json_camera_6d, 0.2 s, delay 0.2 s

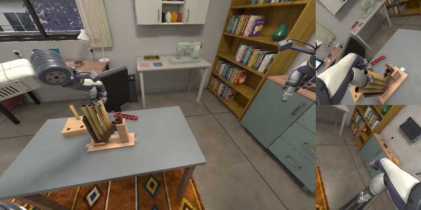R 496 -47 450, 0 79 62, 69 -45 57, 96, tips 15 -12 123, 21 106 124, 4 106 125, -13 107 122, -28 104 102. L -253 -11 513, 1 78 62, -15 62 -77, 9, tips 15 -34 124, 24 -58 125, 5 -59 126, -10 -43 56, -22 -42 51. Base. Camera 1360, 0 -79 -61
{"right": {"position": [0.496, -0.047, 0.450], "rotation": [-0.723, -0.424, 0.545, 0.691, -0.445, 0.570], "gripper": 0.096, "thumb": [0.015, -0.012, 0.123], "index": [0.021, 0.106, 0.124], "middle": [0.004, 0.106, 0.125], "ring": [-0.013, 0.107, 0.122], "little": [-0.028, 0.104, 0.102]}, "left": {"position": [-0.253, -0.011, 0.513], "rotation": [0.989, 0.087, -0.120, -0.148, 0.618, -0.772], "gripper": 0.009, "thumb": [0.015, -0.034, 0.124], "index": [0.024, -0.058, 0.125], "middle": [0.005, -0.059, 0.126], "ring": [-0.010, -0.043, 0.056], "little": [-0.022, -0.042, 0.051]}, "base": [0.000, 0.000, 0.000]}

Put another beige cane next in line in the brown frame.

{"right": {"position": [0.496, -0.047, 0.450], "rotation": [-0.723, -0.424, 0.545, 0.691, -0.445, 0.570], "gripper": 0.096, "thumb": [0.015, -0.012, 0.123], "index": [0.021, 0.106, 0.124], "middle": [0.004, 0.106, 0.125], "ring": [-0.013, 0.107, 0.122], "little": [-0.028, 0.104, 0.102]}, "left": {"position": [-0.253, -0.002, 0.520], "rotation": [0.989, 0.086, -0.120, -0.148, 0.618, -0.772], "gripper": 0.000, "thumb": [0.015, -0.051, 0.119], "index": [0.023, -0.051, 0.122], "middle": [0.005, -0.047, 0.120], "ring": [-0.010, -0.044, 0.056], "little": [-0.022, -0.042, 0.051]}, "base": [0.000, 0.000, 0.000]}
